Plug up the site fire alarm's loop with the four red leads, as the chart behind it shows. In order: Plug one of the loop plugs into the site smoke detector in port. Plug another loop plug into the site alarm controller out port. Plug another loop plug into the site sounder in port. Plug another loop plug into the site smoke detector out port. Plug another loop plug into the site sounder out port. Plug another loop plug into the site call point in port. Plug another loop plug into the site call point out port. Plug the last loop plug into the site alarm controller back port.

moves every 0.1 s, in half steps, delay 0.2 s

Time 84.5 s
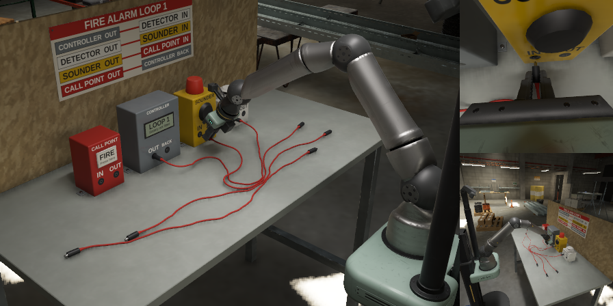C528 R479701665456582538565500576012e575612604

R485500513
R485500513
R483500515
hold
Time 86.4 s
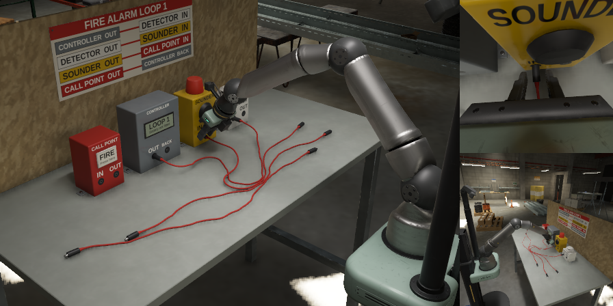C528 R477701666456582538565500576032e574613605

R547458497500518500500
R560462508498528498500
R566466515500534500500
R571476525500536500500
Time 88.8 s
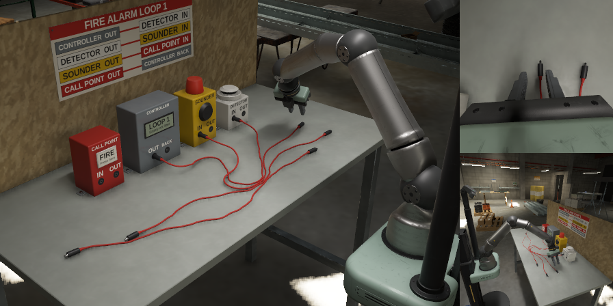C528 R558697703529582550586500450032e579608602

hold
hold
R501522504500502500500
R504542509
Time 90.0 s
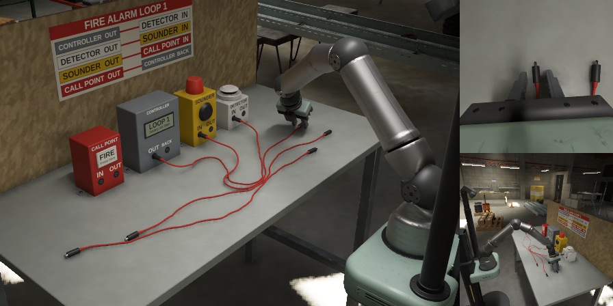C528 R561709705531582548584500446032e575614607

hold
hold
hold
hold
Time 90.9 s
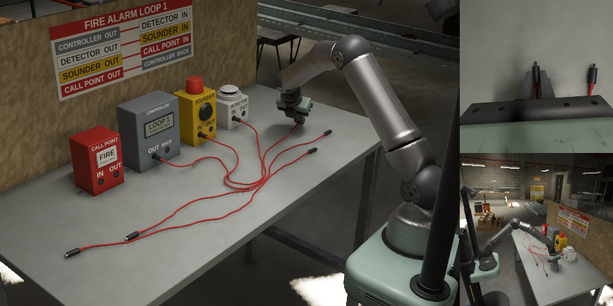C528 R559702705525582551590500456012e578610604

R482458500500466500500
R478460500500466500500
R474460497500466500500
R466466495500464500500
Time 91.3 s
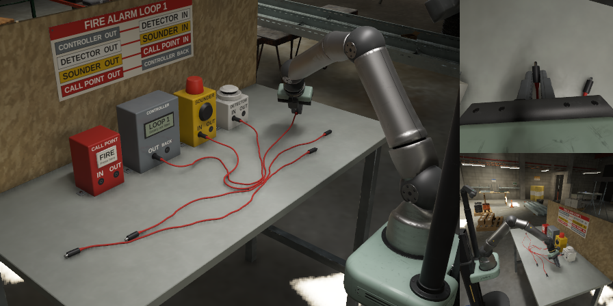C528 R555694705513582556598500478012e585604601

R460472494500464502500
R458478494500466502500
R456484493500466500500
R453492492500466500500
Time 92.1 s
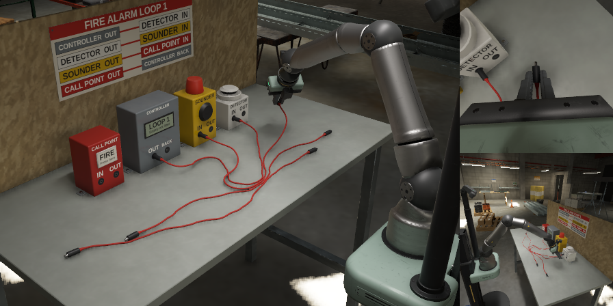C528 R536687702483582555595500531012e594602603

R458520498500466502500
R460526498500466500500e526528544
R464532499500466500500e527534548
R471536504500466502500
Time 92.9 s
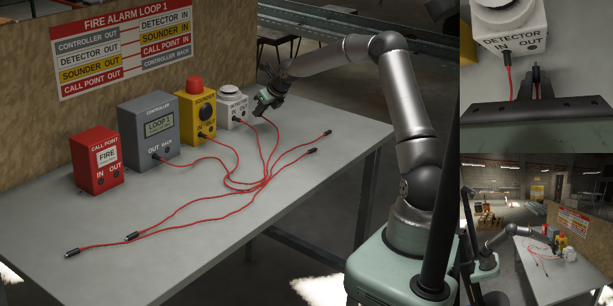C528 R521699702458582539568500573012e604615620

hold
hold
hold
R490500510
R482500521
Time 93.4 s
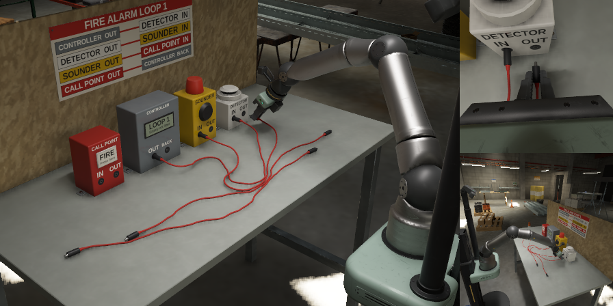C528 R520701702457582538566500576012e605617622

R480502520
R482500517
R485500513
R487500512
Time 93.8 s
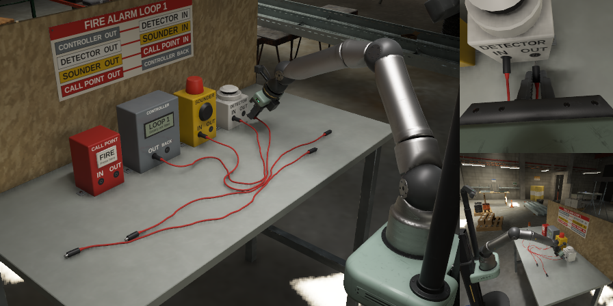C528 R517701706457582538566500575012e602621625

R487498512
R485498513
R485498515
R483498515
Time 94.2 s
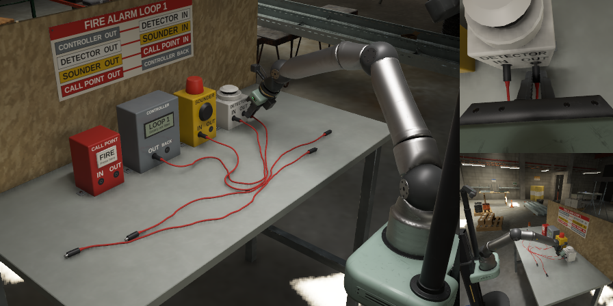C528 R515701708457583537565500576012e600623626

hold
hold
R495500505
R502500500
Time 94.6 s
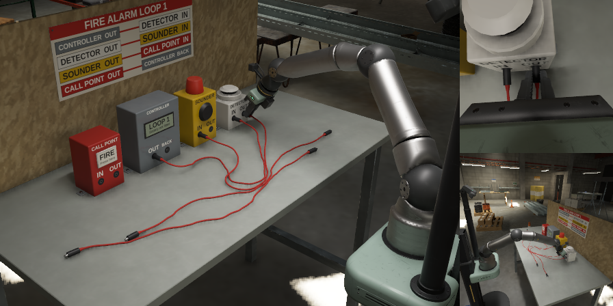C528 R514701709458583536565500576012e598624627

R502500498
hold
hold
R500500498500500500520
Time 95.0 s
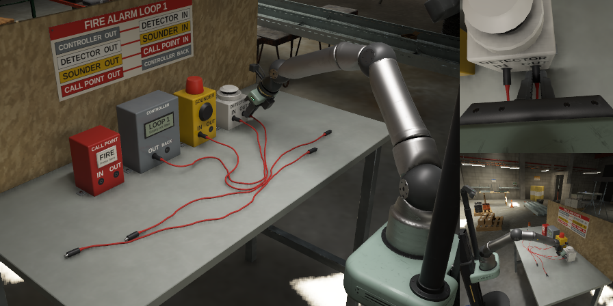C528 R514701709457582538566500575012e599623626

hold
hold
hold
hold
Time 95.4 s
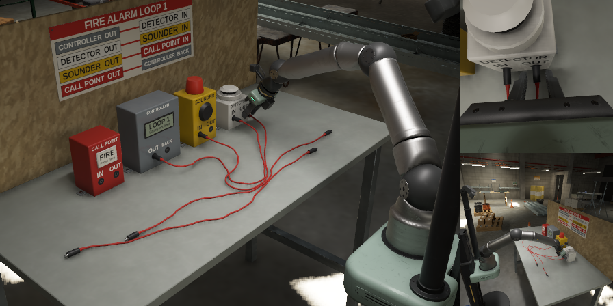C528 R514701709457582538566500575032e599623626

hold
R512484490500502500500
R522468480500506500500
R529464475500518500500
R529472475500530500500
R530474473500536500500
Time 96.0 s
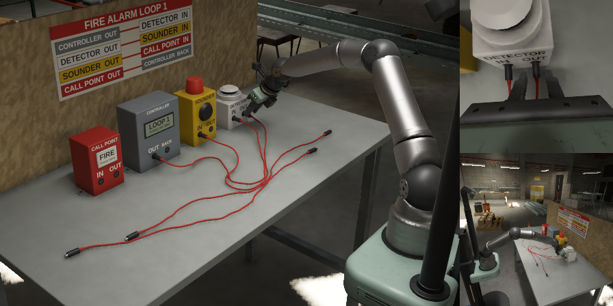C528 R517697706458582539569500573032e601616621

R534476472500536500500
R535480470498536500500
R535484466498536500500
R535488466500536498500
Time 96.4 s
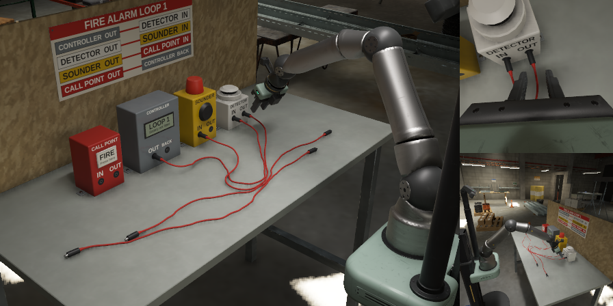C528 R524691700470582549585500552032e595605607

R535490466500536498500
R534492464500536500500
R536494462500538500500
R536496462500538498500e488484461
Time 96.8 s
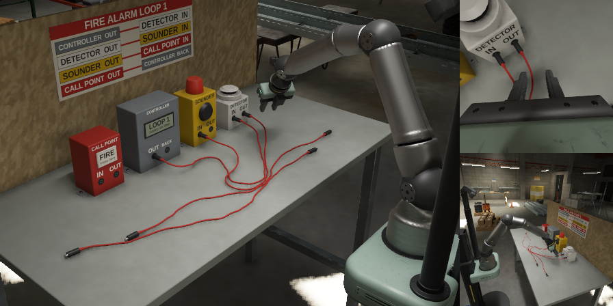C528 R532689692484582555596500527032e590598594

R534498462500536498500
R536500462500536500500
R535500460500536500500
R535502460498536500500
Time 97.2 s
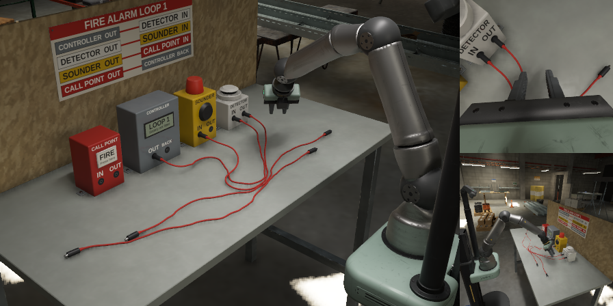C528 R541688682502582558600501495032e587595586

R535502460498536500500
R535504460500536498500
R535508460500538498500
R535508460500538500500
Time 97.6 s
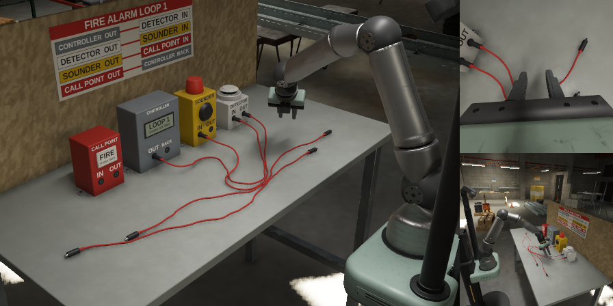C528 R549688673518582555595500468032e586593581

R533510460498536500500
R533514460498536500500
R530520461500536500500
R532524464500536500500
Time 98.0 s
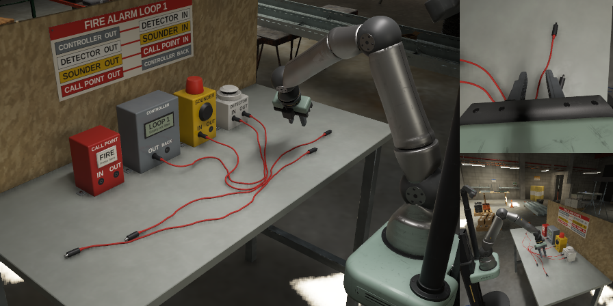C528 R555690665531582548584500446032e585593578

R527526467500534500500
R520528473498526500500
R514524480498518498500
R508514491
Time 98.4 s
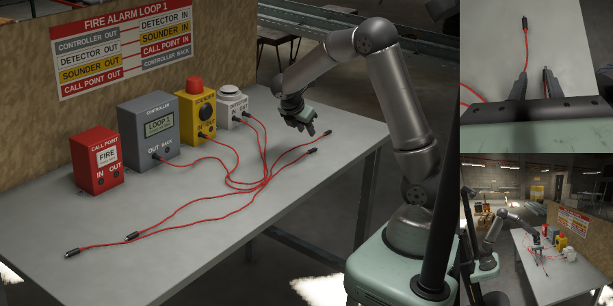C528 R561695658542582539567501426032e582594578

R503504496500502500500
R500500500
hold
hold
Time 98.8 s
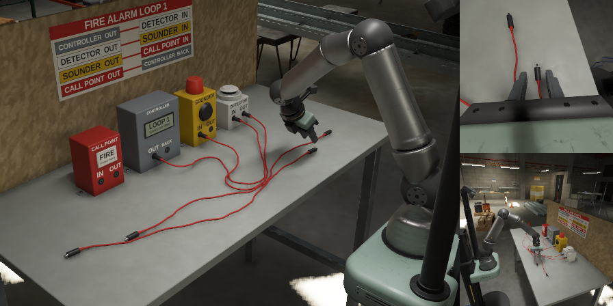C528 R563698656545582536563500422032e581595579

hold
R505522503
R509542504500498500500
R507546504
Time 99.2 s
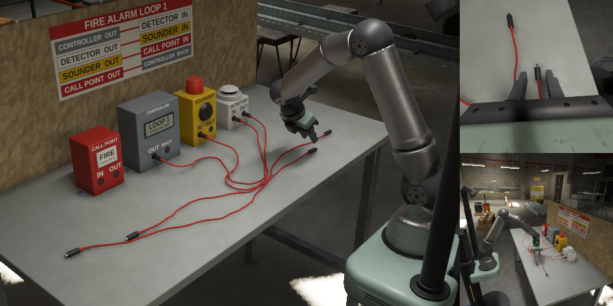C528 R563700656545582536563500422032e580595579

R506538501
R502528502
R500518502
hold
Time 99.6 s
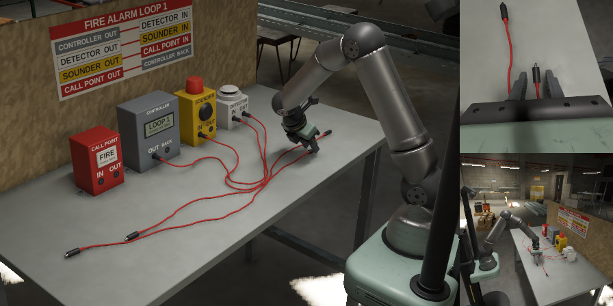C528 R564708657545582536563500423032e577598582

hold
R500500498500498500468
hold
R500500500
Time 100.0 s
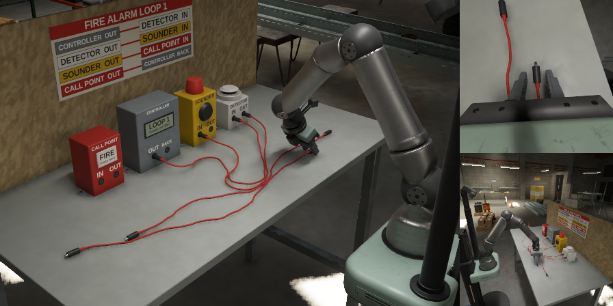C528 R564709657544582537564500423018e576598582

hold
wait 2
R498482502500496500500
R493462503500490500500
R485450503500480500500
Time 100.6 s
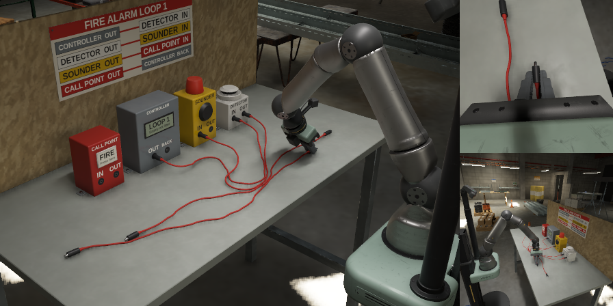C528 R564709657544582537564500423012e577598582

R478450506500470500500
R470452506500466500500
R464456507500464500500
R455460509500464500500
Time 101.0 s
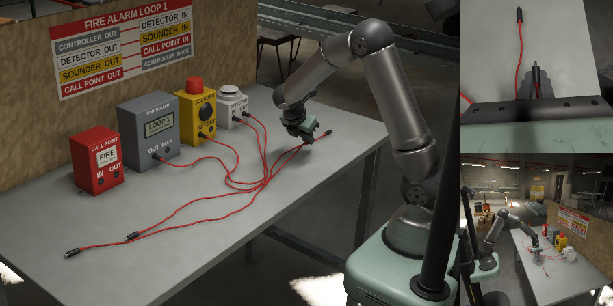C528 R560698658537582544577500436012e584593577

R451466510500464500500
R447474510500466500500
R443480511500464502500
R441484510500464502500
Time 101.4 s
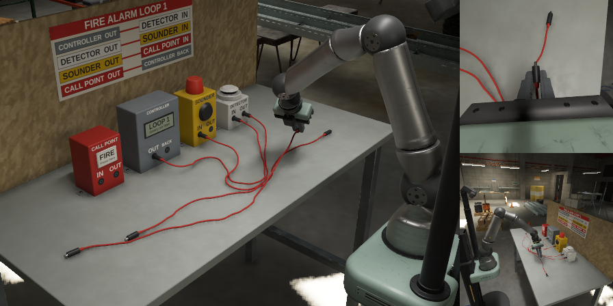C528 R549690660522582553593499462012e587591574

R441488510502464500500
R439494508502464500500
R439496508500466500500
R439498510500466500500
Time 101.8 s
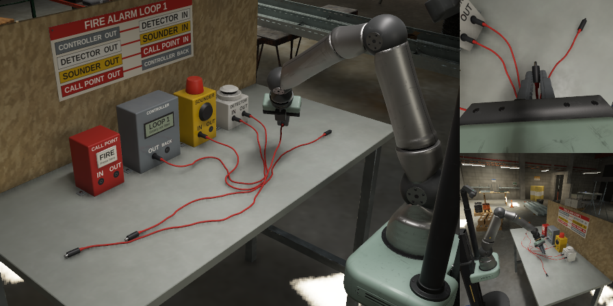C528 R536687662506582557599500489012e587591575

R439502508500464500500
R439502508500464502500
R441504508500464502500
R441506508500464500500
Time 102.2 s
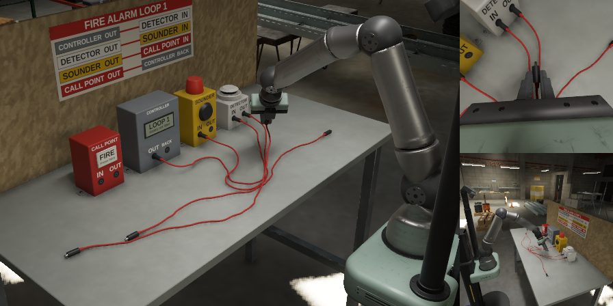C528 R524687664493582557599500513012e585593578

R439508508500464500500
R441512508500466502500e498518542
R443516509500466502500
R447522510500464500500
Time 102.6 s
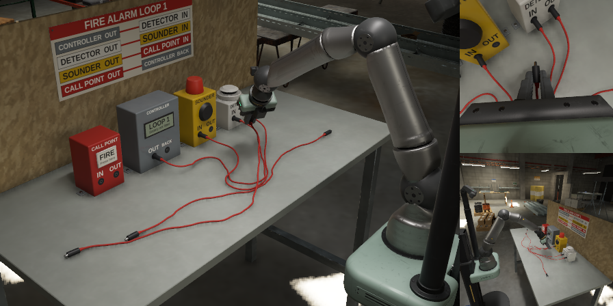C528 R510688666478582553592500539012e584596586

R447528510500464500500
R453534511500464500500
R459538510500466502500
R472536509500474502500
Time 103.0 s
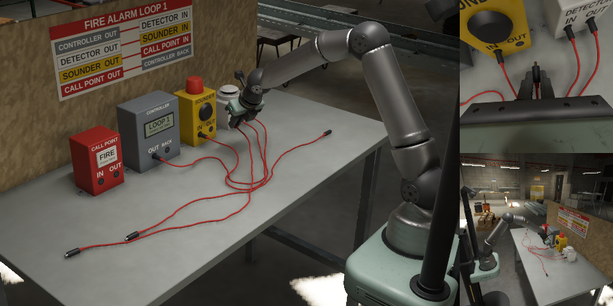C528 R498694668465582545578500562012e583603597

R482528507500482502500
R491516502
R498506500500498500500
hold
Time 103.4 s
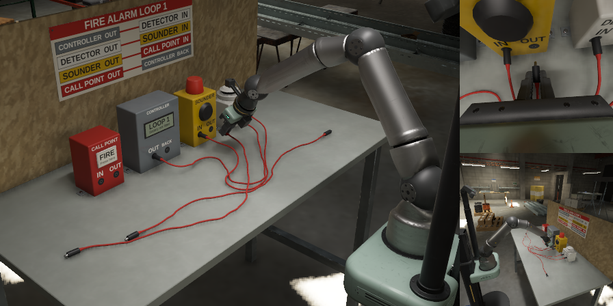C528 R493701670457582538566500575012e584608605

hold
R491500513
R481500523
R479500522
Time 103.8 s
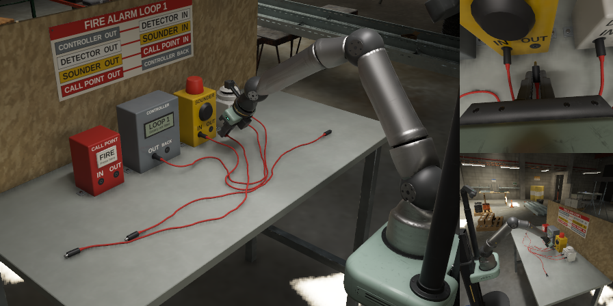C528 R492701671457582538566500575012e583609606

R483498515
R485498511
R485500511
R485500511
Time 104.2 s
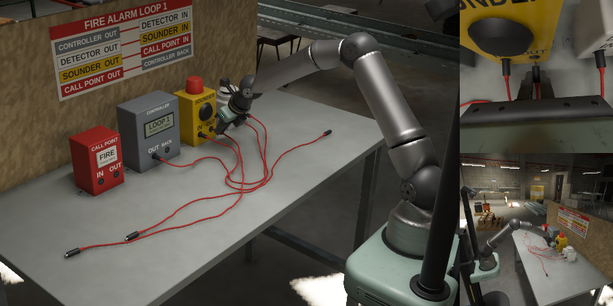C528 R488701675457582538566500575012e581612609

R487498514
R485498513
R485498513
R487498512
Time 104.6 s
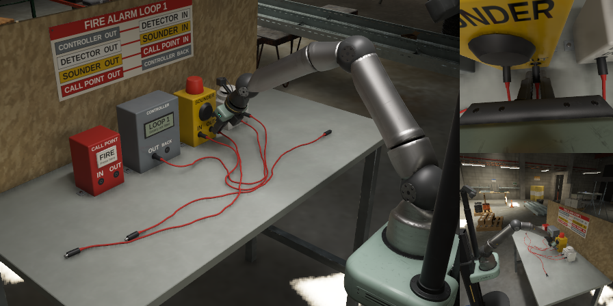C528 R486701676457583537566500575012e580615610

hold
hold
R497498504
R502500500
R502500498
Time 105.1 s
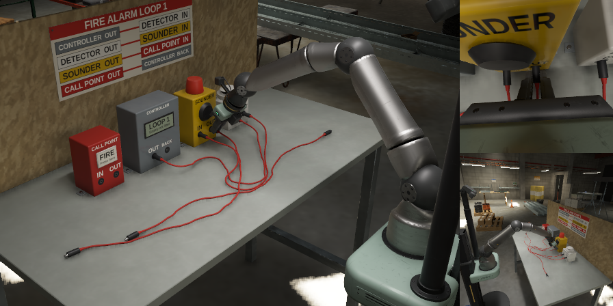C528 R486701677458583537566500575012e580615610

hold
hold
R502500498500500500520
hold
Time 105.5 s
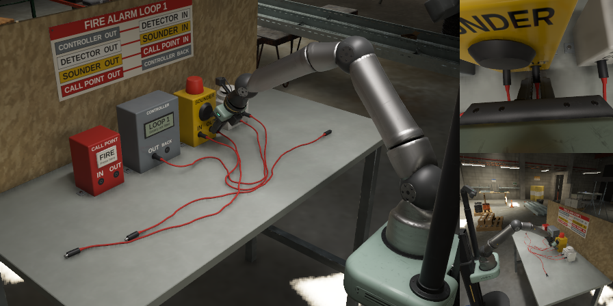C528 R486701677457582538566500575012e580614610

hold
R500500500
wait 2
R507480487500498500500
R514460470500496500500
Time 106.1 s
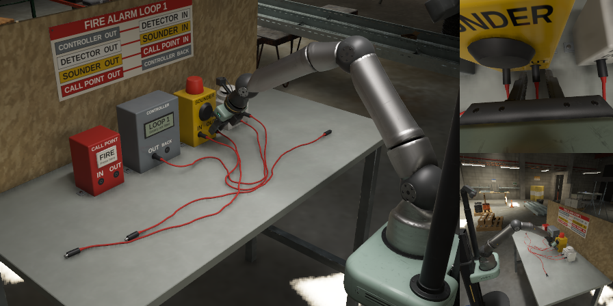C528 R486701677456582538566500575032e580614610

R509448445502488500500
R495450424502480502500
R476460409502476502500
R460474406502474502500
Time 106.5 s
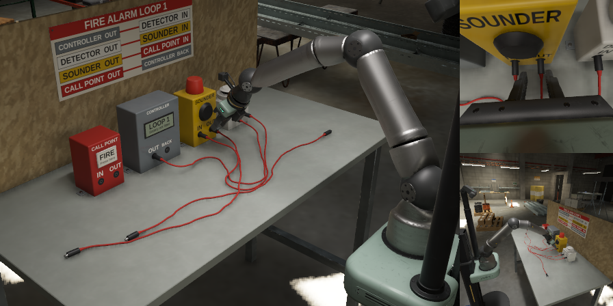C528 R488693668454581535560500580032e586606604

R448490404502474502500e498494489
R446496405502476502500e489500494
R445500407500476502500e483502493
R443500407500474502500
